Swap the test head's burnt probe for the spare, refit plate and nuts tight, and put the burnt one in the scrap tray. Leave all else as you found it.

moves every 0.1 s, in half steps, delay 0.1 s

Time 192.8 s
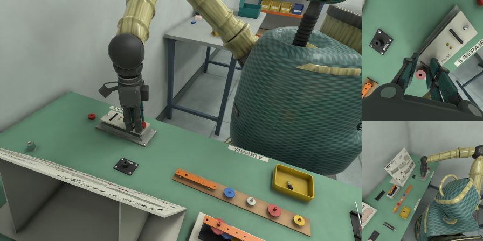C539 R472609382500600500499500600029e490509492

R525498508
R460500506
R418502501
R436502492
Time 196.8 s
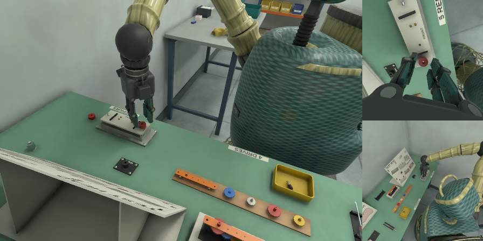C539 R475601382500600500585500552034e507490484

R426504532500408500500
R423504530500402500500
R425500530500404500500
R425502530500406500500
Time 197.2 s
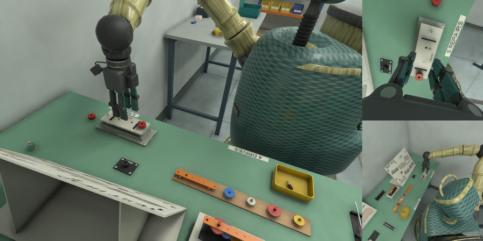C539 R460600388500600500537500593042e494504497

R429502529500408500500
R431502528501410502500
R430502526501410502500
R430502526500410500500
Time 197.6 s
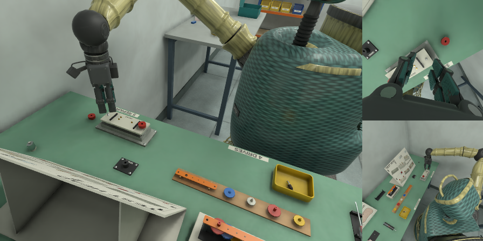C539 R444600395500600500467500594042e484519505

R433508528500412500500
R433520528501412502500
R450536521501432502500
R477552508500470500500
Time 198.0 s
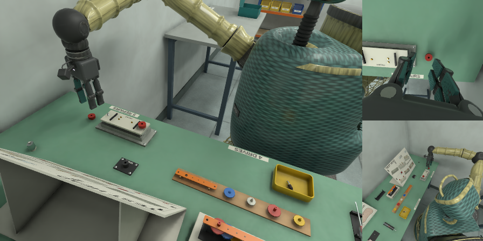C539 R429602402500600500415500552042e478532510

R498548499
R501530498501500502500
R502512499
R502504499
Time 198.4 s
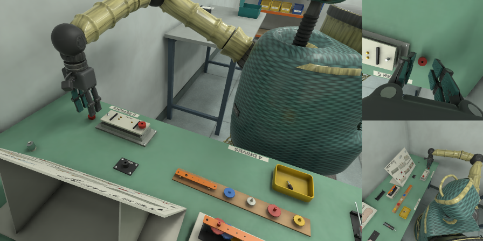C539 R426612403500600500408500540042e475537510

hold
hold
R500500500
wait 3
R499510498
